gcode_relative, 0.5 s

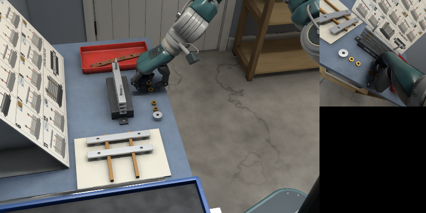R 349 -465 10, 0 0 -100, 92 -39 0, 14, tips 17 27 106, 17 68 107, 6 44 74, -10 40 67, -22 39 60. Camera 825 211 782, -42 -56 -72, -82 57 5

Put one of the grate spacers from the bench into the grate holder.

G91 G1 X0.2 Y-0.4 Z-10.0 A0.0 B0.0 C0.0 S13.7
